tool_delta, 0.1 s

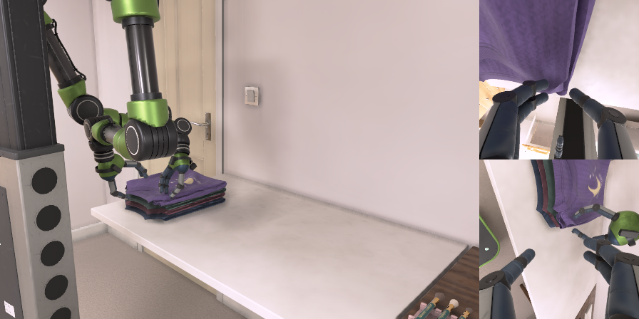R -348 424 1295, 50 70 51, 50 -71 50, 75, tips 0 -46 146, 12 45 146, -12 46 146. L -256 484 1408, -36 92 -16, 67 13 -73, 31, tips 0 25 146, 12 -24 146, -12 -23 146. Base. Camera 590, 0 25 97, 100 -1 0

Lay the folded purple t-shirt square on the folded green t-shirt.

R496500496500500500506t500496500i500504500m500504500 L497499490501502499503t500502500i500500500m500498500 B500500500
